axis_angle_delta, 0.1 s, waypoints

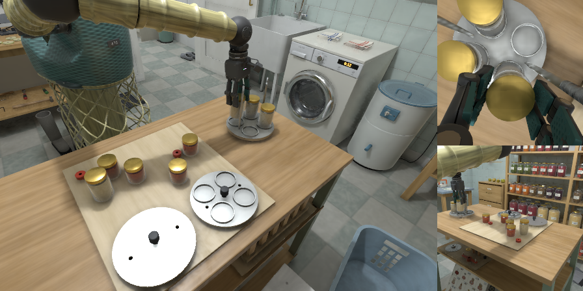R 799 69 128, 10 -1 -99, -12 -99 0, 54. Base. Camera 1171 -624 565, -41 64 -65, 82 57 3

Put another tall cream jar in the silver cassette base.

position: 0.0 0.0 0.1; gripper: 4.5
base: 0.0 0.0 0.1
